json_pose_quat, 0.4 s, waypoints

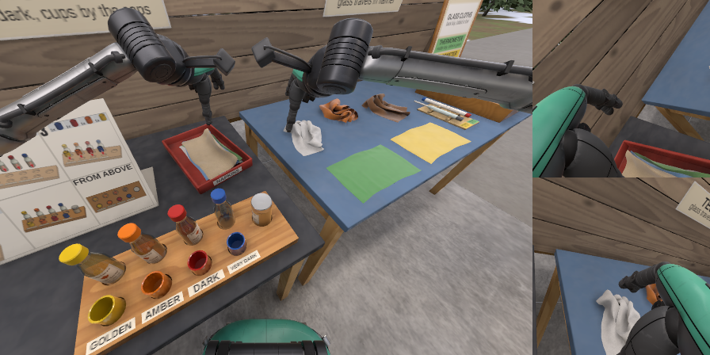R 582 -60 242, 35 17 -92, 94 -10 34, 96, tips 15 -12 123, 23 102 126, 6 106 125, -10 40 66, -22 39 59. L 609 136 246, 36 -1 -93, -93 11 -36, 96, tips 16 13 123, 24 -106 124, 7 -106 125, -10 -41 66, -21 -39 60. Base. Head 0 38. Camera 153 0 448, 68 0 -73, 0 -100 0
{"right": {"position": [0.582, -0.060, 0.242], "rotation": [0.059, 0.717, 0.668, 0.189], "gripper": 0.096, "thumb": [0.015, -0.012, 0.123], "index": [0.023, 0.102, 0.126], "middle": [0.006, 0.106, 0.125], "ring": [-0.010, 0.040, 0.066], "little": [-0.022, 0.039, 0.059]}, "left": {"position": [0.609, 0.136, 0.246], "rotation": [0.131, -0.654, 0.734, -0.125], "gripper": 0.096, "thumb": [0.016, 0.013, 0.123], "index": [0.024, -0.106, 0.124], "middle": [0.007, -0.106, 0.125], "ring": [-0.010, -0.041, 0.066], "little": [-0.021, -0.039, 0.060]}, "base": [0.000, 0.000, 0.000], "head": [0.001, 0.665]}

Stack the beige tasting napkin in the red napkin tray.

{"right": {"position": [0.591, -0.095, 0.245], "rotation": [0.071, 0.677, 0.705, 0.199], "index": [0.024, 0.105, 0.124], "middle": [0.006, 0.107, 0.125], "little": [-0.021, 0.039, 0.059]}, "left": {"position": [0.589, 0.108, 0.247], "rotation": [0.122, -0.695, 0.691, -0.157], "index": [0.024, -0.106, 0.125], "ring": [-0.010, -0.041, 0.065]}}
